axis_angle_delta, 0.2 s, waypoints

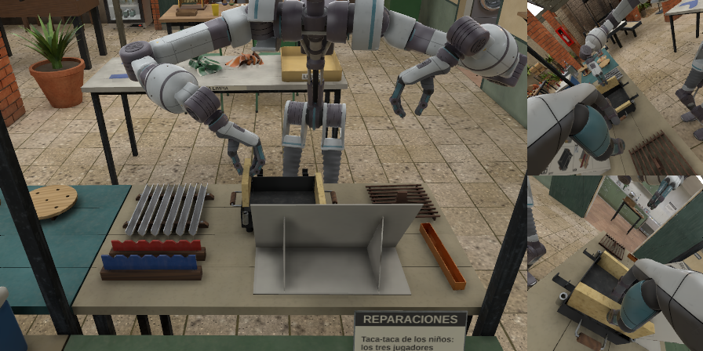R 585 -156 174, 10 4 -99, -15 99 3, 14, tips 22 41 153, 30 74 155, 6 76 154. L 459 330 356, 0 -1 -100, -16 99 -1, 30, tips 21 -33 153, 30 -83 155, 6 -83 155. Base. Camera 1774 147 892, -84 -17 -52, -19 98 -2

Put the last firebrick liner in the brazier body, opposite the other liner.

right position: -0.2 -0.3 -0.4; rotation: 0.12 -0.51 0.85 0.2; gripper: 0.0; thumb: 0.5 3.4 -1.4; index: -0.1 -2.3 -0.9; middle: 0.0 -1.0 -0.4
left position: 0.0 -0.1 0.0; rotation: 0.24 -0.97 -0.09 0.2; thumb: -0.1 0.2 0.0; middle: 0.0 0.0 0.0
base: 0.0 0.0 0.0
